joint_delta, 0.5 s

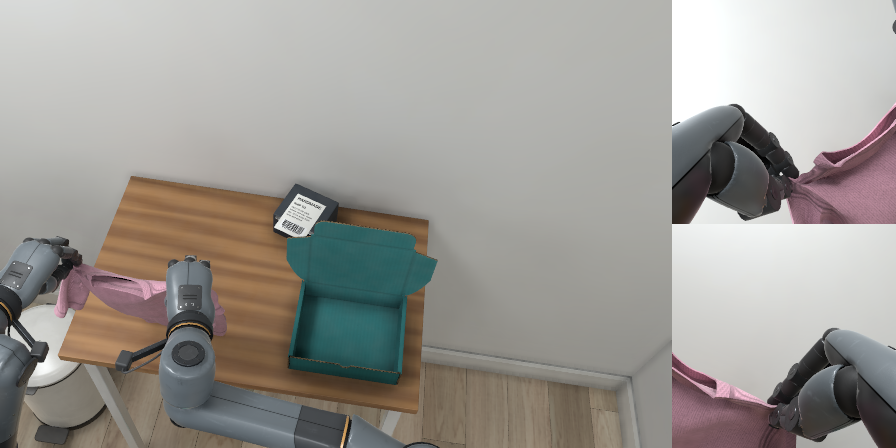R joints 75 50 -67 127 16 -72 88, 560 64 376, 54 26 -80, 78 21 59, 0, tips 16 39 124, 24 50 125, 6 51 126, -13 47 121. L joints 19 17 3 143 10 -88 14, 534 252 371, 58 -3 -81, -81 4 -59, 0, tips 14 -47 120, 24 -56 125, 6 -53 124, -13 -48 121. Torso joints 636. Base. Camera 58 -246 1323, 58 9 -81, 25 -97 8

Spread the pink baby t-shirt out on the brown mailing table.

R499499498491500508498500t505532486i498481492m500489495r500501500 L502500498490499506499500t505483491i498518492m500506497r500500500 B428500499
